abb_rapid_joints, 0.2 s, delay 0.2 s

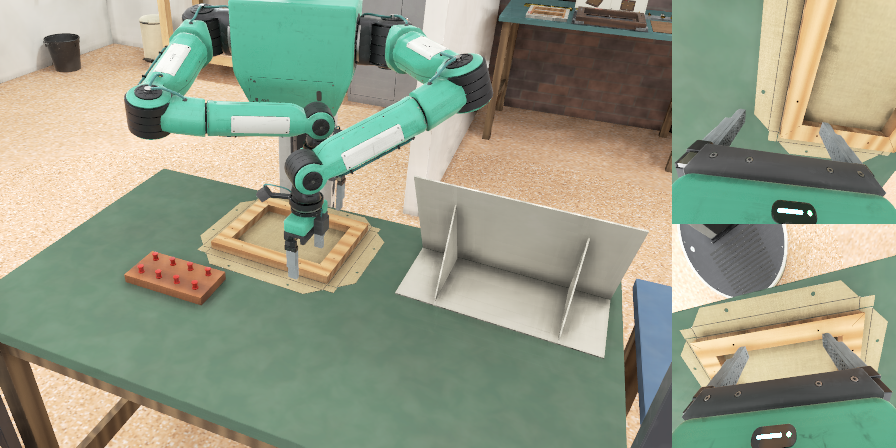R joints 79 3 -98 110 -103 86 -55, 373 106 65, 0 0 -100, 30 95 0, 110. L joints 96 27 -115 91 -84 69 -45, 612 121 59, -3 0 -100, -95 30 3, 110. Torso joints 640. Base. Camera 1605 290 784, -84 -9 -54, -13 99 3
T_ROB_R: MoveAbsJ [79.5,3.1,-97.5,109.9,-102.8,86.0,-54.7], vmax, fine, tool0;
T_ROB_R: g_MoveTo 110.0;
T_ROB_L: MoveAbsJ [95.6,26.7,-114.7,91.0,-83.9,68.7,-45.4], vmax, fine, tool0;
T_ROB_L: g_MoveTo 110.0;
Set_torso [640.1];
Set_base [0.0,0.0,0.0];

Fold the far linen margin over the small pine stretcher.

T_ROB_R: MoveAbsJ [79.0,3.1,-98.1,109.5,-103.5,85.5,-54.9], vmax, fine, tool0;
T_ROB_L: MoveAbsJ [94.3,26.4,-115.1,90.3,-84.9,67.7,-45.5], vmax, fine, tool0;
